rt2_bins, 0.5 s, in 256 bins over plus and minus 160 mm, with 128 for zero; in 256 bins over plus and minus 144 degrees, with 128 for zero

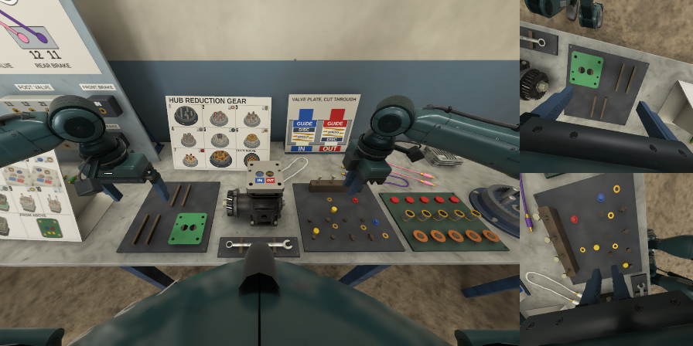R 414 -249 956, 0 0 -100, -100 0 0, 19. L 371 296 974, 0 0 -100, 0 100 0, 110. Base. Head 0 46. Camera 110 0 1324, 70 0 -72, 0 -100 0

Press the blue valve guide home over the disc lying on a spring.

0 118 49 79 128 128 128 211 128 128 128 128 128 128 0 128 128 128 128 128
